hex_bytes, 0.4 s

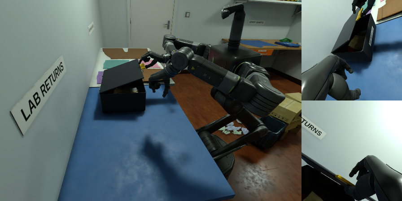R -37 335 946, -79 60 -14, -59 -80 -11, 12, tips 15 27 124, 16 65 125, 6 44 74, -10 40 66, -21 39 60. L 59 365 654, 0 100 0, 76 0 -65, 28, tips 15 -17 124, 15 -76 125, 6 -44 74, -10 -40 66, -21 -39 60. Base. Camera 577, 3 53 84, 100 -5 0

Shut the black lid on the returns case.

8046208B17B980C80CE5080D800800800800800800800800800800800800800800800800800800800800B3C800800800800800800800800800800800800800800800800800800
